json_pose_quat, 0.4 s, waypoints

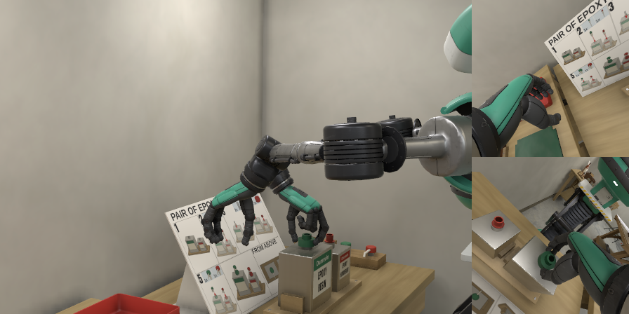R 481 -47 182, -1 0 -100, -98 -20 1, 39, tips 16 19 125, 24 73 125, 6 73 126, -10 40 66, -22 39 59. L 527 247 246, -1 0 -100, -100 -5 1, 48, tips 15 -16 124, 21 -78 125, 4 -79 125, -12 -79 122, -27 -81 109. Base. Camera -236 1603 674, 48 -86 -16, -87 -49 1
{"right": {"position": [0.481, -0.047, 0.182], "rotation": [0.004, 0.775, -0.632, -0.002], "gripper": 0.039, "thumb": [0.016, 0.019, 0.125], "index": [0.024, 0.073, 0.125], "middle": [0.006, 0.073, 0.126], "ring": [-0.010, 0.040, 0.066], "little": [-0.022, 0.039, 0.059]}, "left": {"position": [0.527, 0.247, 0.246], "rotation": [0.002, 0.723, -0.691, -0.002], "gripper": 0.048, "thumb": [0.015, -0.016, 0.124], "index": [0.021, -0.078, 0.125], "middle": [0.004, -0.079, 0.125], "ring": [-0.012, -0.079, 0.122], "little": [-0.027, -0.081, 0.109]}, "base": [0.000, 0.000, 0.000]}

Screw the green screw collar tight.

{"right": {"position": [0.482, -0.048, 0.179], "rotation": [0.005, 0.532, -0.847, 0.002], "gripper": 0.020, "thumb": [0.017, 0.042, 0.120], "index": [0.022, 0.063, 0.123], "middle": [0.006, 0.062, 0.122], "ring": [-0.010, 0.040, 0.063], "little": [-0.021, 0.040, 0.057]}, "left": {"ring": [-0.012, -0.078, 0.122]}}
